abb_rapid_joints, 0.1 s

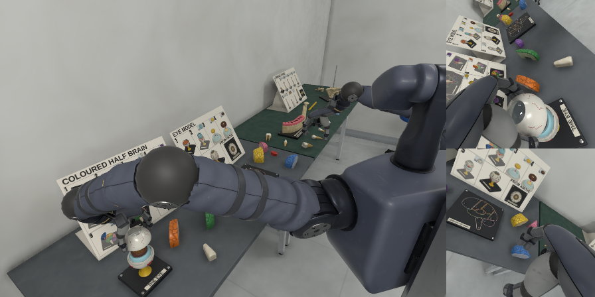R joints 97 40 -77 107 78 -75 39, 543 -86 262, 0 0 -100, 87 50 0, 69, tips 15 5 124, 24 88 125, 6 89 125, -10 40 66, -21 40 59. L joints 19 126 -67 84 -3 64 72, 266 629 165, 0 0 -100, -75 66 0, 72, tips 15 -3 124, 24 -90 125, 6 -90 125, -10 -42 56, -22 -42 51. Torso joints 618. Base. Camera -327 489 730, 86 -18 -47, -23 -97 -4
T_ROB_R: MoveAbsJ [97.1,40.1,-77.4,106.7,77.7,-75.4,38.7], vmax, fine, tool0;
T_ROB_R: g_MoveTo 68.8;
T_ROB_R: Set_thumb [14.9,4.8,124.4];
T_ROB_R: Set_index [23.8,88.3,125.5];
T_ROB_R: Set_middle [5.9,88.8,125.2];
T_ROB_R: Set_ring [-10.2,40.2,66.0];
T_ROB_R: Set_little [-21.3,39.5,59.0];
T_ROB_L: MoveAbsJ [19.3,125.8,-67.1,84.4,-2.6,64.2,71.6], vmax, fine, tool0;
T_ROB_L: g_MoveTo 71.5;
T_ROB_L: Set_thumb [15.3,-3.0,124.1];
T_ROB_L: Set_index [23.6,-89.5,124.9];
T_ROB_L: Set_middle [5.9,-89.5,125.2];
T_ROB_L: Set_ring [-10.4,-42.4,56.1];
T_ROB_L: Set_little [-22.0,-42.1,50.9];
Set_torso [617.7];
Set_base [0.0,0.0,0.0];

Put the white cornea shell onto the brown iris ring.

T_ROB_R: MoveAbsJ [97.1,40.0,-77.4,106.7,77.7,-75.5,38.8], vmax, fine, tool0;
T_ROB_R: g_MoveTo 68.6;
T_ROB_R: Set_thumb [14.9,4.3,124.4];
T_ROB_R: Set_index [23.8,88.1,125.5];
T_ROB_R: Set_middle [5.8,89.7,125.2];
T_ROB_R: Set_ring [-10.2,40.2,65.5];
T_ROB_R: Set_little [-21.0,39.6,59.1];
T_ROB_L: MoveAbsJ [19.3,125.3,-67.5,84.7,-2.9,63.0,71.1], vmax, fine, tool0;
T_ROB_L: g_MoveTo 56.7;
T_ROB_L: Set_thumb [15.9,-17.2,124.0];
T_ROB_L: Set_index [23.0,-82.2,125.0];
T_ROB_L: Set_middle [5.9,-82.8,124.6];
T_ROB_L: Set_ring [-10.6,-42.6,56.0];
T_ROB_L: Set_little [-21.6,-42.1,50.8];
Set_base [0.1,0.0,0.0];
